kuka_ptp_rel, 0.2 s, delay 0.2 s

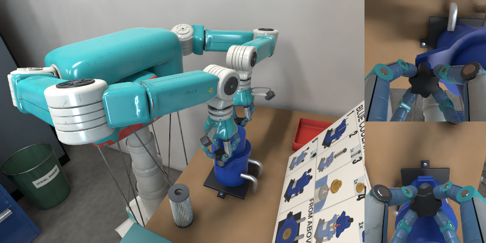R joints 98 22 -83 85 98 -81 -69, 427 20 182, 0 0 -100, -87 49 0, 32, tips 0 -22 122, 22 0 122, 0 24 122, -22 0 122. L joints 69 55 -59 122 -93 97 54, 376 188 180, -1 0 -100, 90 -44 -1, 32, tips 0 23 121, 23 0 122, 0 -23 121, -21 0 121. Torso joints 426. Base. Camera 712 -343 596, -64 54 -54, 69 71 -12

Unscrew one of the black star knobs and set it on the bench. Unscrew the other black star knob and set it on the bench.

R: PTP_REL {A1 -1.00, A2 -0.15, A3 0.83, A4 0.16, A5 -1.16, A6 -0.56, A7 -25.41}
R: GRIP(17.9)
L: PTP_REL {A1 -0.67, A2 -0.26, A3 0.30, A4 0.06, A5 -0.64, A6 0.15, A7 25.37}
L: GRIP(17.4)
L: SET_index({index_x 0.0, index_y 0.0, index_z 1.0})
L: SET_ring({ring_x -0.9, ring_y 0.0, ring_z 1.0})
SET_torso({t1 2.6})
